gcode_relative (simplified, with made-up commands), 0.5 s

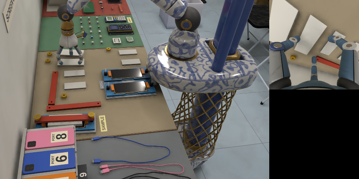R 586 -137 47, -1 0 -100, 7 100 0, 86, tips 0 -52 147, 44 25 147, -44 26 147. Base. Camera 545 1066 892, -19 -73 -66, -98 19 7

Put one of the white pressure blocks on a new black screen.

G91 G1 X2.2 Y-8.6 Z-7.0 A0.3 B-0.3 C-1.2 S87.1
